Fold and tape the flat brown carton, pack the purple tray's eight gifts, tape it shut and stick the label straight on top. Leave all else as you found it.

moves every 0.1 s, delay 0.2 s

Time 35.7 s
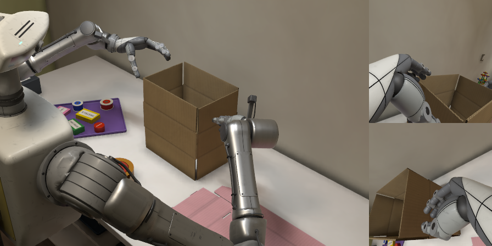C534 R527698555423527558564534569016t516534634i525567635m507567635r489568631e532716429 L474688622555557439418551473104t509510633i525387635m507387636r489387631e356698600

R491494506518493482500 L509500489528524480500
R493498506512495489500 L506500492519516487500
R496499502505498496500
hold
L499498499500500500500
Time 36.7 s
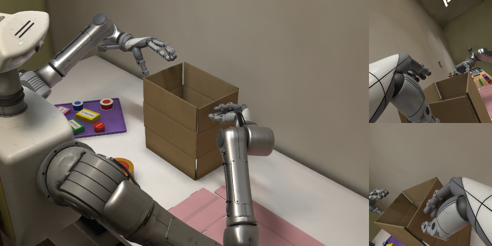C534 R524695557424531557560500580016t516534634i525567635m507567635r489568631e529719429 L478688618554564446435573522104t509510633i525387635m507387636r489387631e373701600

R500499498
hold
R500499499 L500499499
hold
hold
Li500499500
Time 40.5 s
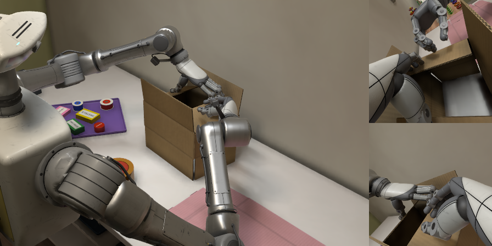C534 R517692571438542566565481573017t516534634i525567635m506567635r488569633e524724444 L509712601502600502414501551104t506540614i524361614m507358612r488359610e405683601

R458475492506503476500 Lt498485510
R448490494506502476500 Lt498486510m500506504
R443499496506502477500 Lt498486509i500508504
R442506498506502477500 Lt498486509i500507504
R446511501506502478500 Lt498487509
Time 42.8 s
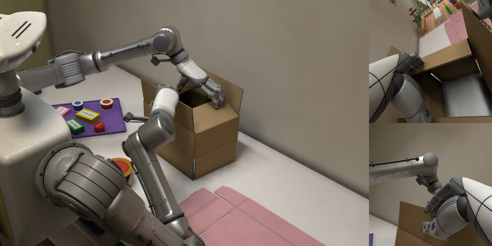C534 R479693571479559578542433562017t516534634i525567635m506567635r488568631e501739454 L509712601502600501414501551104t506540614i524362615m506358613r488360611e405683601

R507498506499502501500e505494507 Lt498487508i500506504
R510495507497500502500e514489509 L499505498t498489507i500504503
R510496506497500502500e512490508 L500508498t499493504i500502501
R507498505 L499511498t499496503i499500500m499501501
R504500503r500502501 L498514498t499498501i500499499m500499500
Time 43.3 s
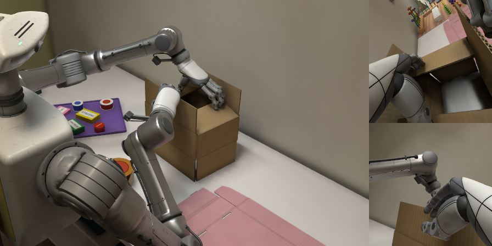C534 R482693575482559579545433560017t516534634i525567635m506567635r488566631e501738457 L509712601500600501414500552104t506536617i525365618m507362615r489360612e406682601

R502501502499500500500r500504502 L498514499t499498501i500498499m500499500
Rr500506502 Lt500498501m500499500
Rr500507502 Lt500499501i500498498
Rr500508502 Li500498499
Rr500508503
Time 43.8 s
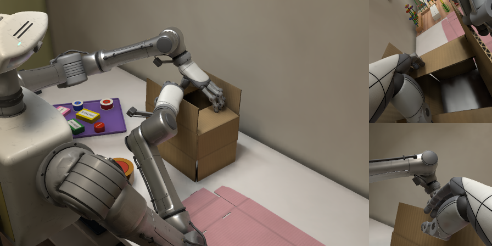C534 R483693575482560578545434561017t516534634i525567635m506567635r489563630e502737458 L509714600498600503415497552104t506538615i524364617m506361615r489360612e407682601

Rr499509503
R498501499501500500500r499510503 L496510500496498498500t499494504i500502501m500501501
R494502497502499499500 L496510500495498497500t499492506i500503502m500502502
R494502497r499509502 Lt499491507i500503502m500503502
Rr499505501 Lt499490507i500503502
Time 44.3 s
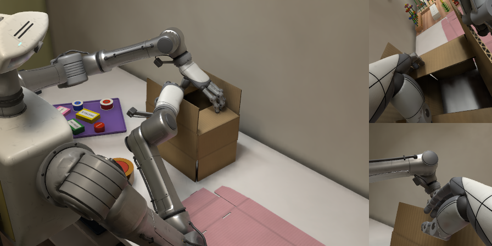C534 R483693575482559579545433560017t516534634i525567635m506567635r489569632e501738457 L510714600499600501414498552104t506539614i525363616m507361615r489360612e407683601

R498500500500500500500r500502500 Lt499495504i500502501m500502502
R499499499r500500499 L498505501498499498500t499498501i500501500m500502501
R499499499r500498499 Lt499500500i500499500m500501501
Rr500498499 L498504500t499501499i500499499
Rr500497500
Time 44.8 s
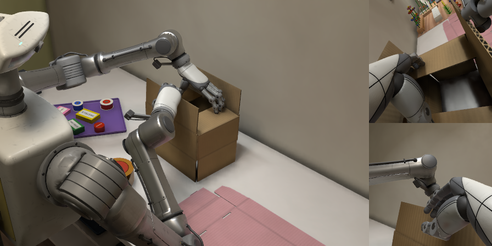C534 R482693574482558579544433559017t516534634i525567635m506567635r488572632e500739456 L509715600501600499414501551104t506535618i525363616m507360615r489360612e405685601

R499500500r500497500 Lt500501499
R497500499r500497500 Lt500501499i500499500
Rr500498499
Lt500502499i500499500
hold
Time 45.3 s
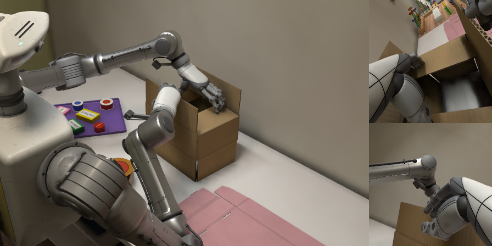C534 R481693574482558579544433560017t516534634i525567635m506567635r488568632e500739457 L509715600502600499414502551104t506536617i525362616m507361615r489360612e405685601

Lm499500500
hold
R506499499499498500500
R513499498498496501500
R519499504496497503500
R521501513495499504500
R520504517493500504500r500501501
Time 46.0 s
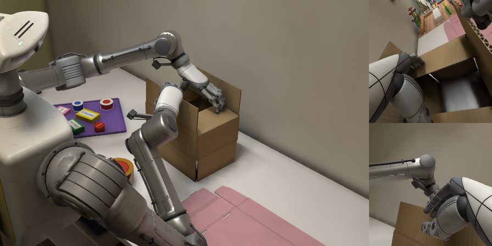C534 R485693574479560577543435562017t516534634i525567635m506567635r489567631e506736455 L509715600502600499414502551104t506537617i525361615m507360614r489360612e405685601

R519507517493500505500
R517510516493500505500r500503502e514486508
R516513515493501505500r499504502e512487507
R513515512493501504500r499505502e509490506 Lt500501499
R511516510493500504500r499506502e506493505
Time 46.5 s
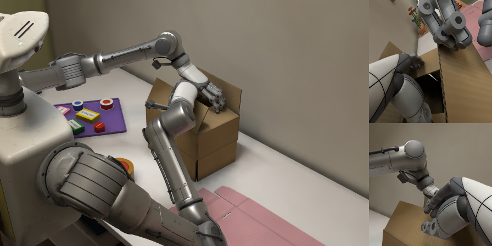C534 R494696582473566570547446569017t516534634i525567635m506567635r489564631e514728460 L510715600502600499414502551104t506537617i525361615m506359614r489360612e405685601

R509517509493500504500e504495504
R508518507494500504500e503496503 L497500500
R506518505494501504500r499505501e502498502 L497481501
R504517504494501504500 L497457503498497499500i500500499
R503519502 L498439505496494499500t500503497
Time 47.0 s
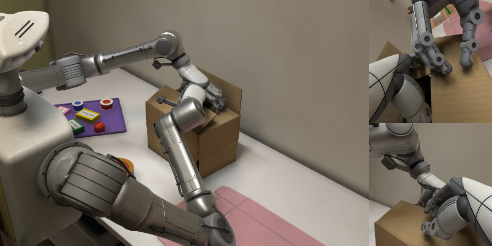C534 R499703586468571563551457575017t516534634i525567635m506567635r489566631e516726462 L509715600501600499414501551104t506536617i525361615m506360615r489360612e405684601

R501516500497500502500r498504502 L497438508494490499500t500499500i500501501m500501501r500501501
R499510500 L496449512490483498500t500494505i500505506m500504505r500505505e495478507
L494461518485476497500t501492508i500508508m500508507r500508507
Rr500500501 L491475522480469496500t501488509i500511509m500510509r500511509
L490485524477463495500t501489506i500511508m500511508r500511509
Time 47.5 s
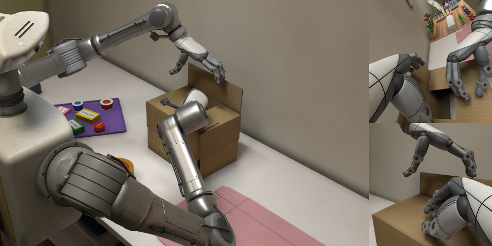C534 R499709587466573559552463576014t516536634i525567635m506567635r488571632e516726462 L508688605505599488406508533104t506534619i525364618m506363618r489363615e403672605

Rt499497501r500499500 L494492522475460495500t501489504i500511508m500511508r500511508
Rr500499500 L500496520475460495500i500511508m500511508r500511507
Rt499496501r500498500 L507500519475460495500i500512507m500511507r500511507
L512503516477462495500t500498500i500512505m500511505r500511505
Rr500497500 L510504509485475496500t500497501i500512503m500512503r500511503
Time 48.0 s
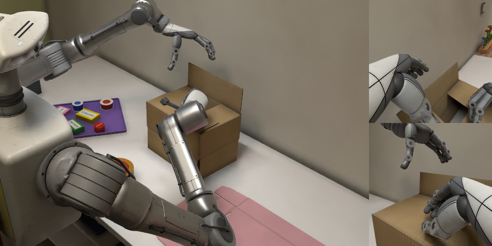C534 R500709587466573559553463576014t516536634i525567635m506567635r488570632e516726462 L507681615531586459409515461104t508518630i525380632m506380631r489380628e390681606

Rt499495501r500497499 L504502502494490498500t501494504i500511501m500511501r500511501
Rr500496499 L501500499499498500500t501491504i500509500m501510500r500511500
Rt499495501 Lt501490503i500504500m501510500r500510500
Lt502489502i500505500m500506500r500504500
Rt499494501r500496499 Lt501492501i500505500m500505501r500503500
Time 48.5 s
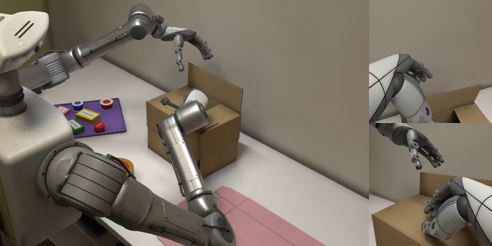C534 R500709587466573559553463577015t516536634i525567635m506567635r488569632e516726462 L511681619547576456425508434093t509508633i525399635m507398635r489400631e390685605

R499506500 Lt501494500i500504500
Rr501495498 L500500499t501495500m500502500
Lt501496500r500501500
Rt499494501 Lt500499500i500501500
L500500500t500494500i500504500m500502500
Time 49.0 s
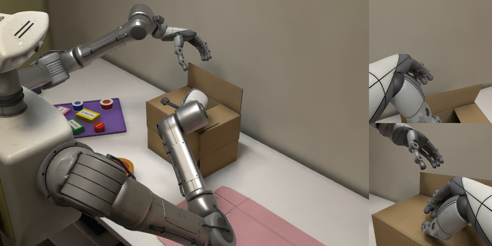C534 R499709587466573559552463577015t516536634i525567635m506567635r489566631e516726462 L511682619547576456425508434078t511498634i525403635m507404635r489402631e390685605

Lt500497500i501500500m500499500
Rt499493502r499498500 Li500499500m500499500
Rr499499500 L501504499500499500500m500499500
L501514501500498500500
Rt499492502 L500521501
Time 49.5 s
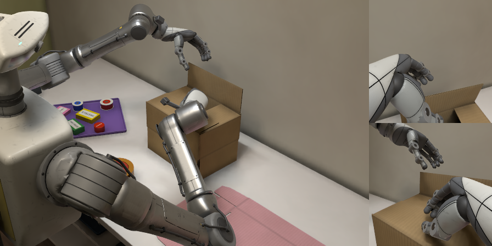C534 R499709587466573559553463577015t516535634i525567635m506567635r489566631e516726462 L511682619547576456426508434074t511494634i525404635m507403635r489403631e390686605

Rr499500500 L497521498500499500500
L493516493
L488510488
L485505486
Rt498491501r500501501 L485504485
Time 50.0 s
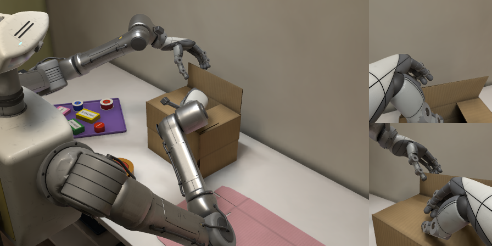C534 R500708587466573559552463577015t516535634i525567635m506567635r488566631e516726462 L508691617548576457427508432074t511494634i525404635m507404635r489403631e386693603

L486507486
Rr500502501 L487510487
L488514487
L489518488m499504500r499504500
L491520491r498506500
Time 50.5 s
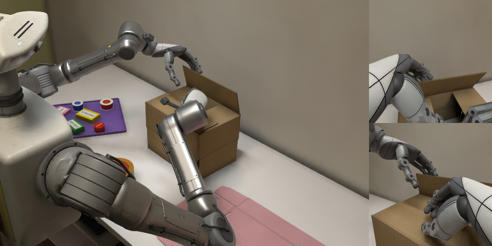C534 R499708587466573559553463577017t516534634i525567635m506567635r488567631e516726462 L502694611549576458427510432076t511494634i525403635m507401635r490399631e378697602

L494522493
L497522495m499502501r497506501
L499521497
Rr501500500 L499521500498500501500m500499500
L498523503499500500500r497505502
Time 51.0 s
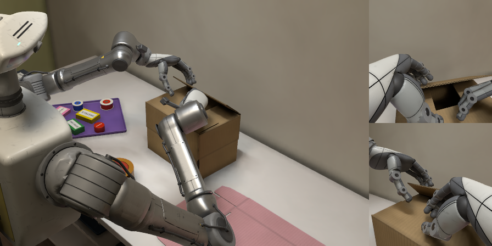C534 R499708587466573559553463577016t516534634i525567635m506567635r488568632e516726462 L498701607549576458427511433074t511494634i525403635m506405635r490402630e374703599

L498522504500500500500r496505502
L498515503
Rr499500500 Lr495502501
Rt498491502 Lt500501500
hold
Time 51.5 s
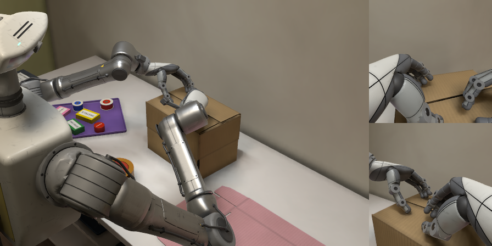C534 R499709587466573559553463577015t516535634i525567635m506567635r489568632e516726462 L497708608550576459427512433074t511494634i525404635m506404635r490405632e372706597

Lr496501500
hold
R500494500t498486502i500504500m500504500r500503499 L500494502
R500470500t497481502i500507500m500507500r500507499 L500470502t500502500
R499451498500498499500t497479501i500510500m500510500r500512499 L495451501501500501500t500501500r497500500
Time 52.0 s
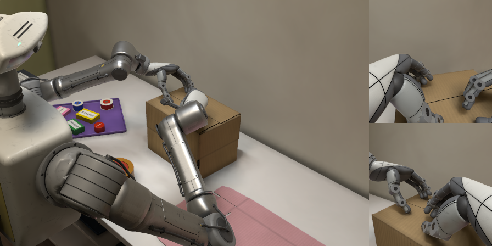C534 R499708587466573559553463577019t516533635i525567635m506568635r489568631e516725462 L497707609550576459427512433074t511494634i525404635m506404635r488405632e372705598

R498446491501495498500t499491499i500511500m500511500r500515500 L484449500506501501500r498500499
R497454484501487496500t500501498r500512500 L469460502513502502500r502499499
R498465480501477492500t501505499r500504501 L455476504521503503500r503498500
R499476477502469489500t501504499r500499501 L445491506527504505500r503498500
R499483475502466489500 L440500507530504505500r502499500e439483495
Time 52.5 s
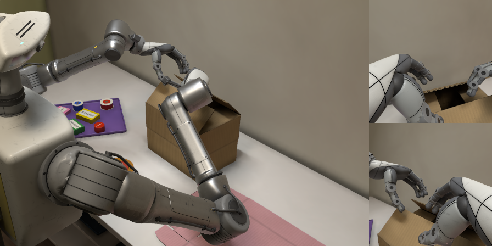C534 R499685582461575552535460584047t513518634i525581635m507581635r489585631e530709464 L486687611547584472425521437075t511495634i525404635m506404635r487404631e363692604

R499490474502466489500t500501500r500498500 L440508507530504505500e436485489
R498498475502466489500 L441518507530504506500e435493481
R498507476502466490500e511474497 L453521505524504505500
R498515478502466490500e502489508 L476513502513503503500
R498522479502465489500 L494506500
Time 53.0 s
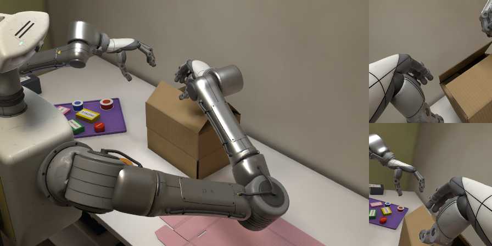C534 R497682570453583531479456587045t514520634i525581635m507581635r489582631e544687454 L458692617540591513420541457075t511495634i525404635m506404635r489403631e332687597

R498525480502465489500 L501501500500500501500
R497526479501465489500
R496525478501465489500
R495525478502466488500
R494526479502466488500
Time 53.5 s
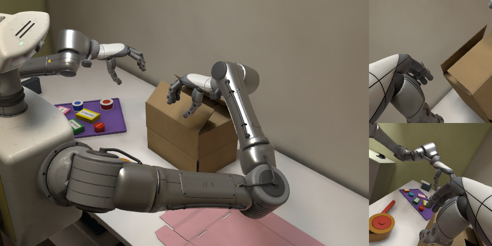C534 R496694558459591506425463555045t514520634i525581635m507581635r489582631e542686463 L455694618538591518418542461075t511495634i525404635m506404635r489403631e330687596

R495527479501466488500
R495527478501466488500
R495527478501466488500e494489520
R495527477501465488500e499477516
R495527477501465488500e501470515
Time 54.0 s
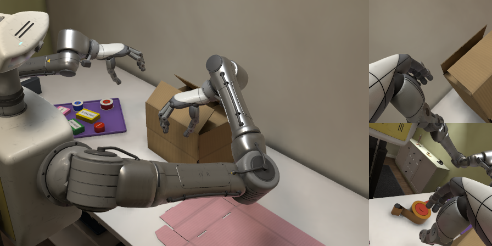C534 R494708547481598491402481499045t514520634i525581635m507581635r489582631e539684473 L454694618538591518418542461075t511495634i525404635m506404635r489403631e330687596

R495526477502466488500e501468514
R496521481502473490500e501470511
R498510489501486495500
R499502495
hold
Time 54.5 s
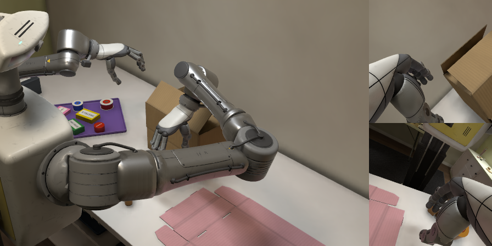C534 R493721537507599490416500446045t514520634i525581635m507581635r489582631e540670478 L454694618538591518418542461075t511495634i525404635m506404635r489403631e330687596

hold
hold
hold
L499498498
R500499498
hold
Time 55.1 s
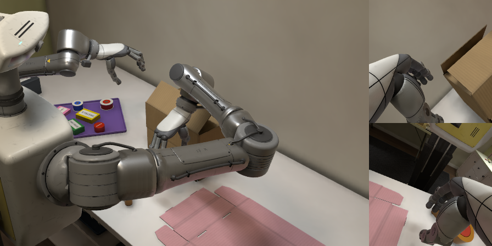C534 R493721537506599490416500446045t514520634i525581635m507581635r489582631e540670478 L454694618538591518418542461075t511495634i525404635m506404635r489403631e330687596

L500499499
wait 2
B498504508
B493510522
B488518539
B483524553
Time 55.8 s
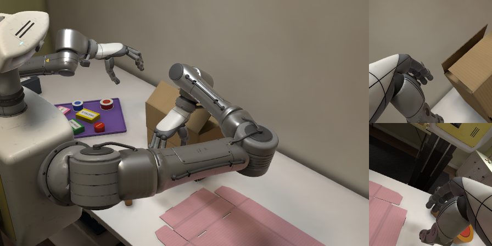C534 R490721539506599490418500443045t514520634i525581635m507581635r489582631e537670483 L449694619537591519419542459075t511495634i525404635m506404635r489403631e324686595

B480529564
B478531569
B478531570
B479528566
B483524555
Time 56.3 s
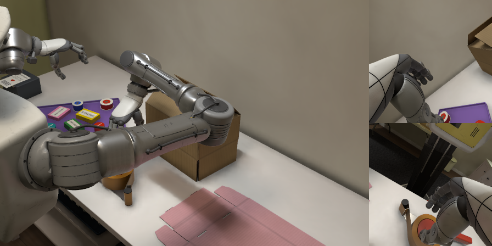C534 R445721561509599492434500425045t514520634i525581635m507581635r489582631e510670515 L385694629532591528432542440075t511495634i525404635m506404635r489403631e277686576

R503500497500500500500 B487518542
B493511526
hold
hold
hold
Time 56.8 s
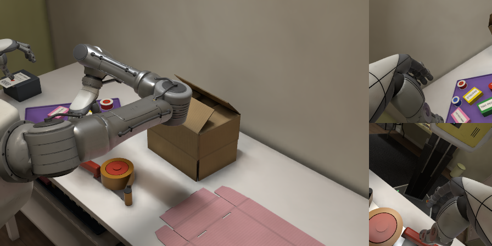C534 R426720567510599493443500418045t514520634i525581635m507581635r489582631e492670531 L359694627529590531439543433075t511495634i525404635m506404635r489403631e253687561

hold
hold
hold
hold
hold
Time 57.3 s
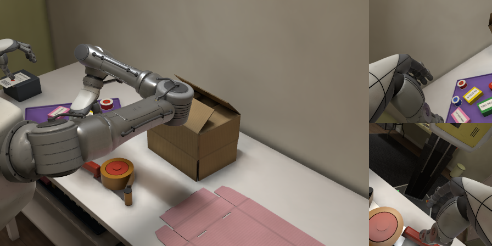C534 R426721567510599493443500418045t514520634i525581635m507581635r489582631e492670531 L360694628529591531439542433075t511495634i525404635m506404635r489403631e253686561

hold
hold
R499513498
R499528499
R500535499
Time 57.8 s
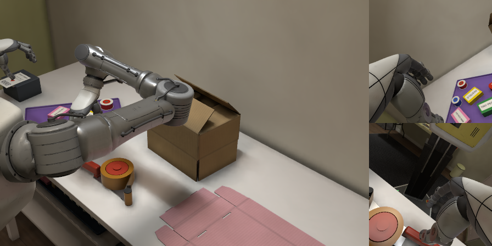C534 R427723567510599493443500418045t514520634i525581635m507581635r489582631e492671531 L360694628529591531439542433075t511495634i525404635m506404635r489403631e253686561

R500533499
R500520498
hold
R500499498
hold
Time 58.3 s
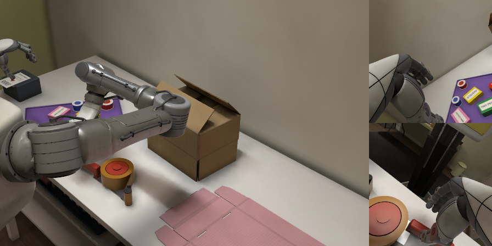C534 R426736567510599493443500418045t514520634i525581635m507581635r489582631e490679530 L360694628529591531439542433075t511495634i525404635m506404635r489403631e253686561

R500502499
R499514498
R497526497500499500500
R497531497
R498528498e494513499
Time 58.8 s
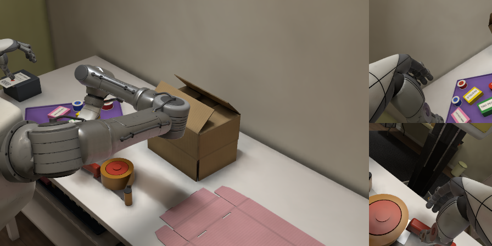C534 R426741566510599493443500418045t514520634i525581635m507581635r489582631e489683529 L360694628529591531439542433075t511495634i525404635m506404635r489403631e253687561

R499524498
R500519498t500502500i500499500m500498500r500498500
R500511498t501505500i500495500m500495500r500495500
Rt501505500m500495500
Rt501505500i500495500m500495500r500495500
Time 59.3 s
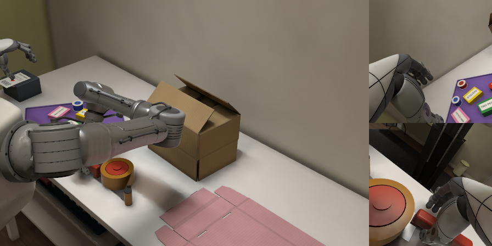C534 R425753566510599493443500418039t514523634i525578635m506578635r489579631e487688529 L360694628529591531439542433075t511495634i525404635m506404635r489403631e253687561

Rt501504500i500495500m500495500r500495500
Rt501504500i500495500m500495500r500495500
Rt501504500i500495500m500495500r500495500
Rt501505500i500495500m500495500r500495500
Rt501505500i500495500m500495500r500495500
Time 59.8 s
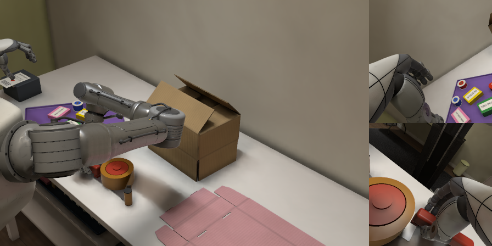C534 R425753566510599493443500418026t515529634i525571635m506571635r489571631e487688529 L360694628529591531439542433075t511495634i525404635m506404635r489403631e253687561

Rt500499500i500495500m500495500r500495500
Rt500498500i500495500m500495500r500495500
Rt500502500i500499500m500499500r500495500
Rt501514497i499495498m500498499r500496500
Rt503525492i499490496m500496497
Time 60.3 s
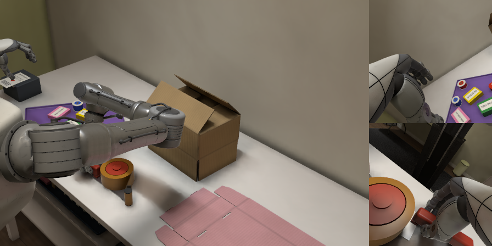C534 R425753566510599493443500418020t515529635i525566636m506565636r489564631e487688529 L360694628529591531439542433075t511495634i525404635m506404635r489403631e253687561

R501497499502501500500t503530489i498485494m500493496r500495498
R502486498509505502500t503528489m500492496r500494498
R504473497516510505500t503528490i498484494
R507466496519512506500t503529489i498486494
R510464497520513506500t503529489i498486495m499493498
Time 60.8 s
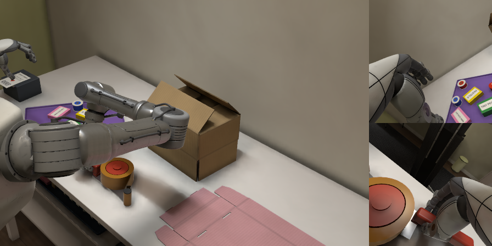C534 R425748566507600504438508422017t515532634i524565635m507565634r489563631e494687524 L360694628529591531439542433075t511495634i525404635m506404635r489403631e253687561

R512467499520513506500t503530489
R514469501520513505500t503530489
R516471501520512505500t503529489
R518471502520512505500t503529489
R521471503520512506500t502529489
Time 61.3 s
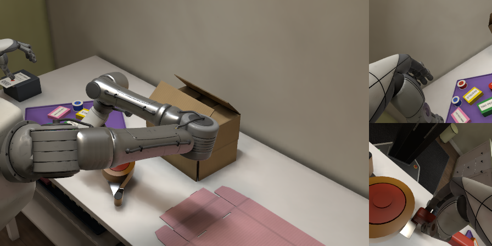C534 R432730568502591542419526448017t515532634i524565635m506564635r489562631e511682505 L360694628529591531439542433075t511495634i525404635m506404635r489403631e253686561

R522470503520512506500t502529489i499485494
R524464504520513505500t502529489
R524455505520513505500t502529489
R525447506520512505500t502529489i498484494r500497499
R527442506520512505500t502529489
